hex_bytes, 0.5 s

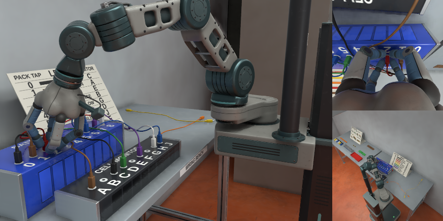R -278 233 668, -38 91 16, -87 -29 -41, 21, tips 0 -19 156, 19 0 156, 0 21 157, -23 0 158. Base. Camera 360, 0 23 97, 100 1 0

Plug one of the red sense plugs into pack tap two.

86379169D800800800C8E8007C780582A8007F88008307FC7EE8007FF800800800
